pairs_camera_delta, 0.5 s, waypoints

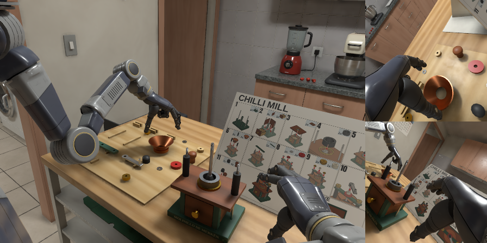R 172 166 528, -19 43 88, 3 -90 44, 96, tips 15 -12 123, 21 106 124, 4 106 125, -13 107 122, -28 104 102. L -73 22 959, -3 91 40, -94 11 -32, 96, tips 15 12 123, 24 -106 124, 6 -106 125, -10 -40 66, -21 -39 60. Base. Camera 1392, 3 -92 -40

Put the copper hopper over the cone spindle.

R: position x=+0 y=+0 z=+0 rotation rx=-0.1 ry=+0.3 rz=+0.2 | L: position x=-6 y=+1 z=+12 rotation rx=+0.3 ry=+0.0 rz=+0.0 thumb thumb_x=+0 thumb_y=+0 thumb_z=+0 index index_x=+0 index_y=+0 index_z=+1 middle middle_x=+0 middle_y=+0 middle_z=+0 ring ring_x=+0 ring_y=+0 ring_z=+0 little little_x=+0 little_y=+0 little_z=+0 | base forward=+0 left=+0 turn_left=+0.0
